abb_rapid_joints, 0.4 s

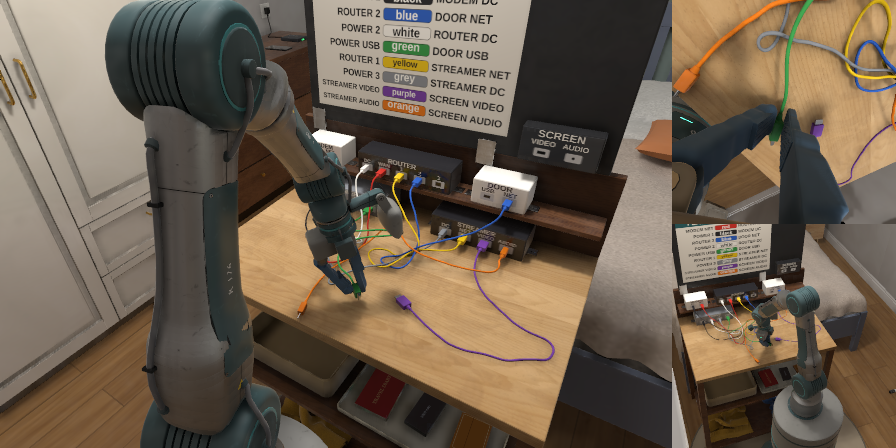R joints -6 10 129 -22 39 164, 440 -14 50, 9 -23 -97, 61 -75 23, 11. Torso joints 22. Base. Camera -169 -275 645, 74 37 -56, 41 -91 -5
MoveAbsJ [-6.2,10.1,128.7,-21.8,39.2,164.2], vmax, fine, tool0;
g_MoveTo 10.9;
Set_torso [22.2];
Set_base [0.0,0.0,0.0];

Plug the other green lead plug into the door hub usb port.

MoveAbsJ [1.9,4.6,130.8,-19.7,40.7,155.5], vmax, fine, tool0;
g_MoveTo 5.7;
